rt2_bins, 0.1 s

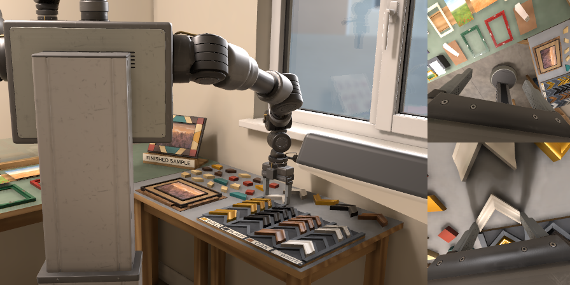R 528 -547 11, -1 0 -100, -77 -63 1, 87. L 587 235 498, 0 0 -100, 0 -100 0, 110. Base. Camera -1146 -184 619, 97 -8 -23, -8 -100 2

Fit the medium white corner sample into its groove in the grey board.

0 128 128 130 128 128 128 75 128 128 128 128 128 128 0 128 128 128
